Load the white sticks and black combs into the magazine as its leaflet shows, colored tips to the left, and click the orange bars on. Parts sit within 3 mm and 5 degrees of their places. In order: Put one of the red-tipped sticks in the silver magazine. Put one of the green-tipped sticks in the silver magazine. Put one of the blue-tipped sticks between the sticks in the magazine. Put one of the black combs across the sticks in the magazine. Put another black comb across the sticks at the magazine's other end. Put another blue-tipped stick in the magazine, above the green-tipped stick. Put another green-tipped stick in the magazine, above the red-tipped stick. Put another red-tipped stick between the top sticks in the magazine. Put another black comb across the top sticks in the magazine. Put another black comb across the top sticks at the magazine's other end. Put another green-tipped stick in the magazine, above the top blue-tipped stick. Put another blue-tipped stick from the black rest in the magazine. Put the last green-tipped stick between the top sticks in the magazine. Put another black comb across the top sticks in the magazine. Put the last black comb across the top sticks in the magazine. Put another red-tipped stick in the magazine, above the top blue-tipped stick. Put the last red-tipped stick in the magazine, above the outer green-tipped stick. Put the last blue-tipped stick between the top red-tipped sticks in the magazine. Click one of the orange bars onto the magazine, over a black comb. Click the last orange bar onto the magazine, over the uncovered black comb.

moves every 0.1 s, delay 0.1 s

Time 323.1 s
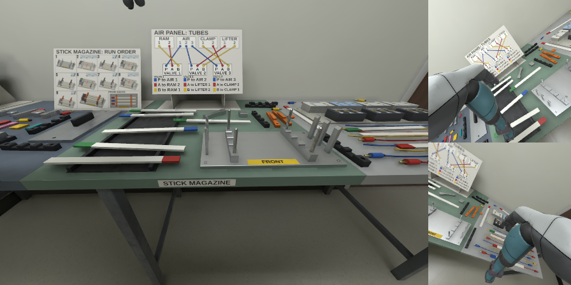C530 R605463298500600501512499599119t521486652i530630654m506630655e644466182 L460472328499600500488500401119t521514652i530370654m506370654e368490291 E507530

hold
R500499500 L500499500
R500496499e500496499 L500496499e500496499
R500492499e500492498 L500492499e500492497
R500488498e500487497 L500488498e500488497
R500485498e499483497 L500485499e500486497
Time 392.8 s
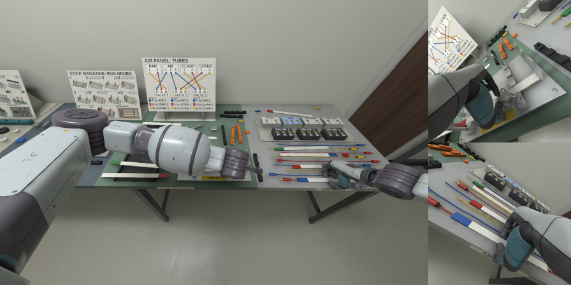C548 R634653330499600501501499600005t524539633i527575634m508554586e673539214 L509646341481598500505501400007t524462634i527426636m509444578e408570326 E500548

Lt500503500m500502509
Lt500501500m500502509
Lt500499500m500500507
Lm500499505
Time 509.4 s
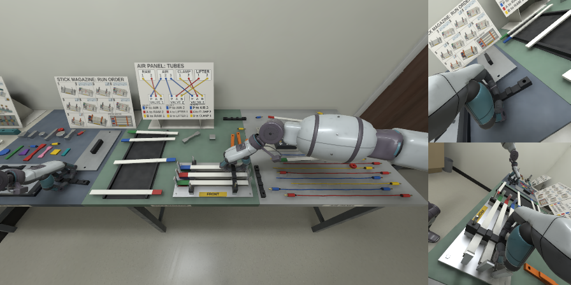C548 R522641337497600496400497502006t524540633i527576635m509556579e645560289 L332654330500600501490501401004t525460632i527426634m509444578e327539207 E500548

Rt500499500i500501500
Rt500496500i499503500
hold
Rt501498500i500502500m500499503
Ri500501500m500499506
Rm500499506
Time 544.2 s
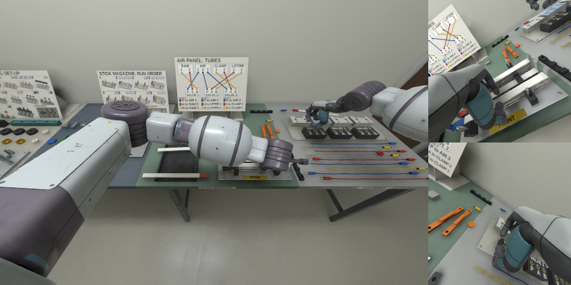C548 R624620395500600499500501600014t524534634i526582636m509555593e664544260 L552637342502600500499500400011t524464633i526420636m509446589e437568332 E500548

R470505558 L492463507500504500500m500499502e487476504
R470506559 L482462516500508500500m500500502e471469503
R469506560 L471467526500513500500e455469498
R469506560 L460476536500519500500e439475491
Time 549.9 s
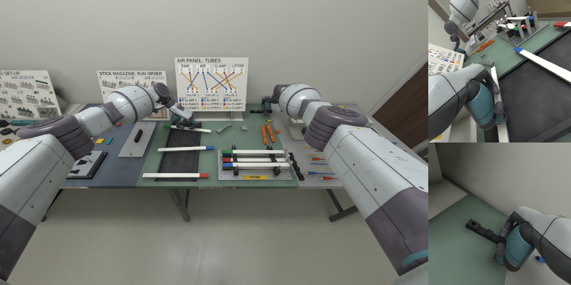C548 R590652463500600500501500600004t524540632i527574634m509555588e586570327 L459648415500600500400500507011t524464633i526419635m509446593e394571319 E500548

Rm500500496
Rm500500496
Rm500500496
hold
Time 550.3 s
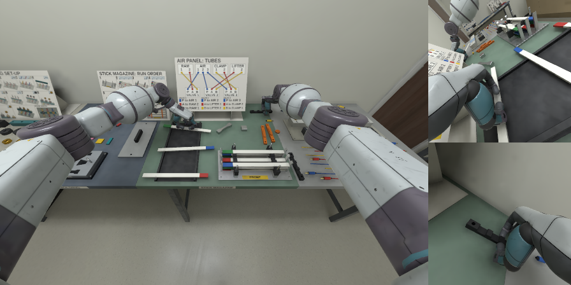C548 R590652463500600500501500600004t524540632i527574634m509555583e586570327 L459648415500600500400500507011t524464633i526419635m509446593e394572319 E500548

Rm500501497 L500497500t500503500i499497501
L500489500i499496501
L500477500500499500500
L501467501500497500500i500500499
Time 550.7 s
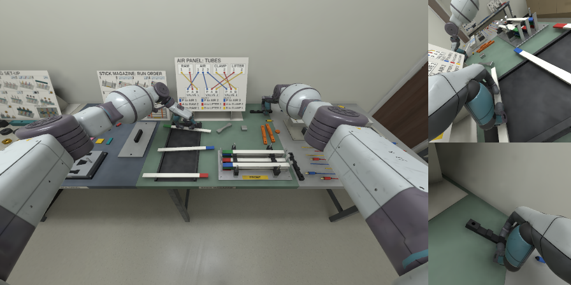C548 R590652463500600500501500600004t524540632i527574634m509556579e586570327 L459645415500600500400500507015t524466633i525416636m509446593e392570319 E500548

L500464501500492500500e482481495
L501467501500485500500e477481492
L501473501500478500500e473483488
L502480501500473499500e472485485
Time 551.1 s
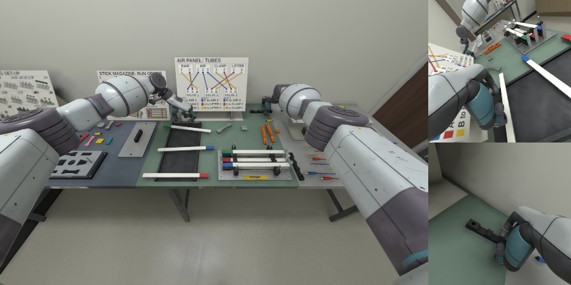C548 R590652463500600500501500600004t524540632i527574634m509556579e587570327 L459633415499600500400500496015t524467633i525417635m509446593e386564317 E500548

L502485501500469499500
L502491500500468499500
L502495500500468499500
L502498501501469499500
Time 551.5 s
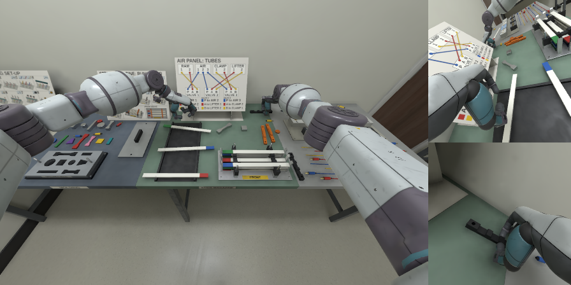C548 R591652463500600500501500600004t524540632i527574634m509556579e586570327 L460626415499600500410499456015t524467633i526417635m509446593e376558312 E500548

L502501501501469500500e489483495
L503503501501469500500
L503506501500468500500
L503509501500468500500
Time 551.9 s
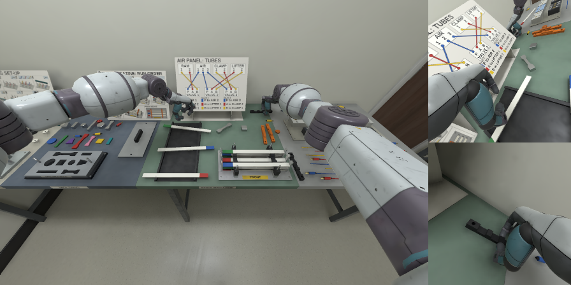C548 R590652463500600500501500600004t524540632i527574634m509556579e587570327 L460626415500600500437500423015t524467633i526417635m509446593e372552309 E500548

L502513502501471500500
L502518501501476500500e507507505
L501519501500482501500
L501518501500489501500
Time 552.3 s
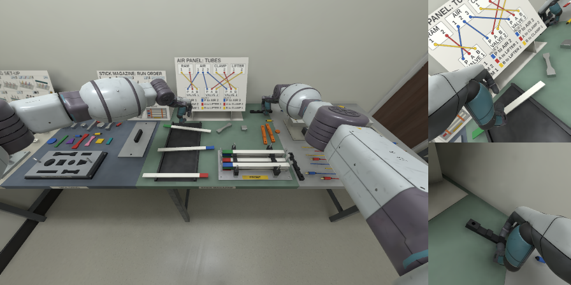C548 R590652463500600500501500600004t524540632i527574634m509556579e587570327 L461630416501600500472500404015t524467633i526417635m509446593e373553310 E500548

L500513501500495501500
L500508500
hold
hold
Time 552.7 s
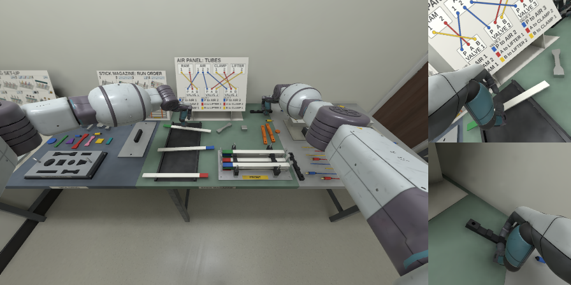C548 R590652463500600500501500600004t524540632i527574634m509556579e587570327 L461635416500600500482500402015t524467633i526417635m509446593e375555311 E500548

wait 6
L500501501
hold
L500501501
hold
hold
L501507501
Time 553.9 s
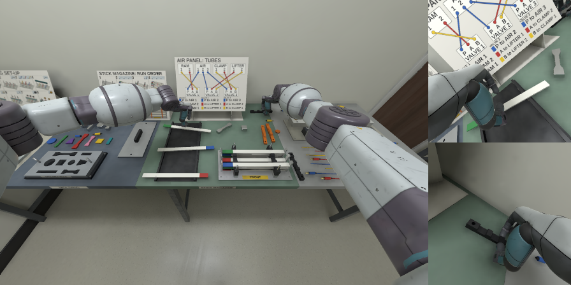C548 R590652463500600500501500600004t524540632i527574634m509556579e587570327 L461636416500600500482500402015t524467633i526417635m509446593e375555311 E500548

L501514501
L501522500
L501525500
L501525500e505510501
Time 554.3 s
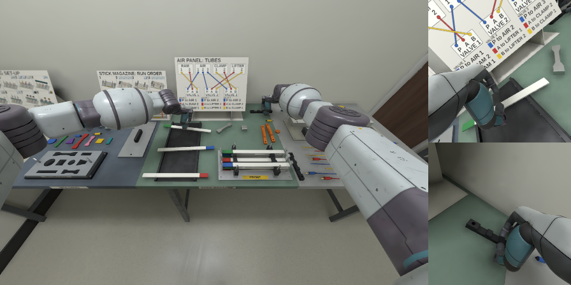C548 R590652463500600500501500600004t524540632i527574634m509556579e587570327 L462642416500600500482500402015t524467633i526417635m509446593e376558311 E500548

L500521501e504507501
L500515501
L500511500
hold
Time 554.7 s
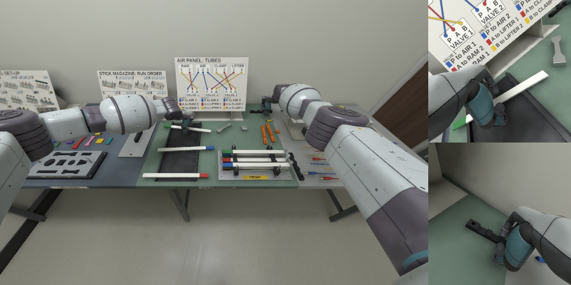C548 R590652463500600500501500600004t524540632i527574634m509556579e587570327 L462649416500600500482500402015t524467633i526417635m509446593e377561312 E500548

L500501500
L500501500
hold
hold
hold
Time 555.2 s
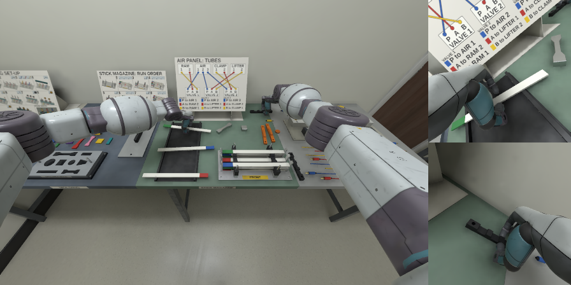C548 R590652463500600500501500600004t524540632i527574634m509556579e587570327 L462650416500600500482500402015t524467633i526417635m509446593e378562312 E500548

hold
Lt500497500i500504500
Lt500495500i501505500
Li501505500
Li501505500
Li500505500
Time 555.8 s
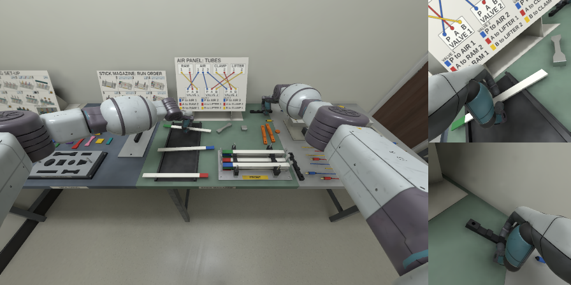C548 R590652463500600500501500600004t524540632i527574634m509556579e587570327 L462650416500600500482500402008t524463633i526422635m509446593e378562312 E500548

Lt500499500i500505500
Lt500502500i500501500
Lt500499499i500502498m500500498
Lt501496498i501504497m500501496
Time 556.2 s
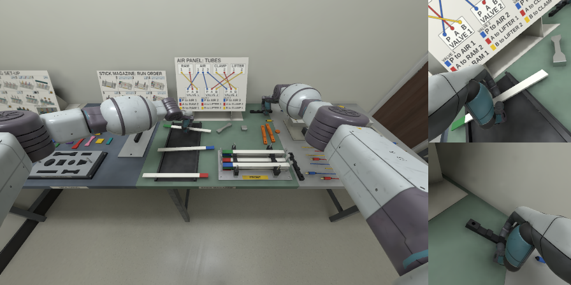C548 R590652463500600500501500600004t524540632i527574634m509556579e587570327 L462650416500600500482500402007t524463633i527425636m509446593e378562312 E500548

Lt501494497i501505497
Lt501495498m500500496
Rt501505499i501494497 Lt501493498i501506498m500500496
Lm500500496
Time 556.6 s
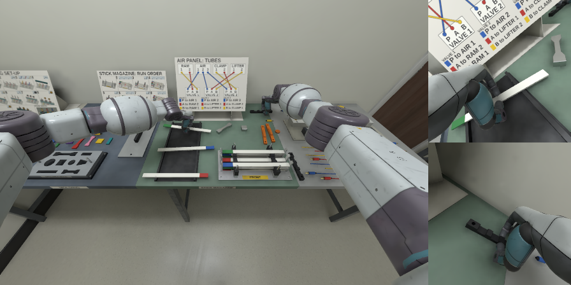C548 R590652463500600500501500600004t524540632i527574634m509556579e587570327 L462650416500600500482500402005t524462632i527427634m509446588e378562312 E500548

Lm500500496
Lm500500496
Li501506498m500500496
R501500500 L501498500
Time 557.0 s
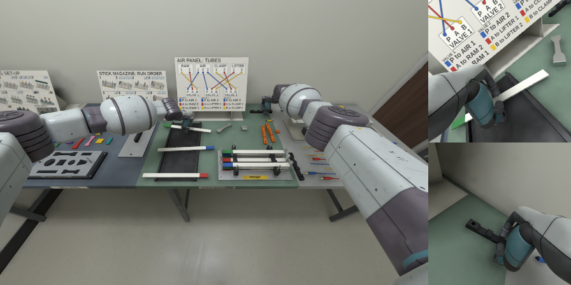C548 R590652463500600500501500600005t525540633i527574634m509556579e587570327 L462650416500600500482500402004t524461633i527427634m509446582e378562312 E500548

R501496500 L501494500m500499497
R501487500 L500486500
R501476499 L500476500t501492497i501505499m500498498
R500465498e529478495 L503465498e495482499
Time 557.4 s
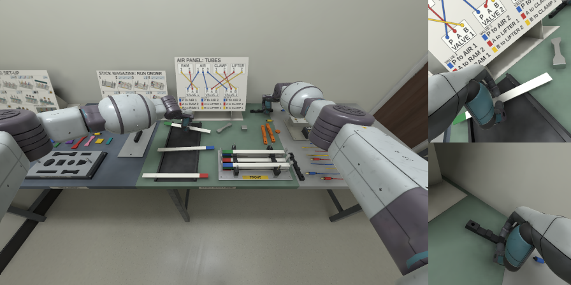C548 R591649463500600500501500600005t525540633i527573634m509556579e589569326 L462646416500600500482500402004t524461633i527429634m509445579e377561311 E500548

R502457496500499501500e532474493 L507458495500499500500e495479500
R506453489500496501500e541473488 L515453490e496478501
R510453480500493501500e550475481 L524454483500498500500e499480503
R516455470500489501500e559477472 L534458476500498500500e504482506
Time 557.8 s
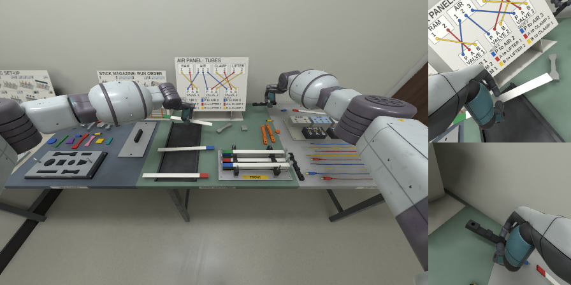C548 R592633460501600500498500600004t525540633i527573634m509556579e603559323 L466630413500600501483501401004t524461633i527429635m509444578e375554311 E500548

R521459461499486501500e560481466 L542467471499497500500e510486509
R526470452499483501500e560489460 L548479467499497500500e516493513
R527479447499481501500e556494456 L553489464499496500500e522498516
R530490443499480502500e552500453 L555496462499496500500e527502518
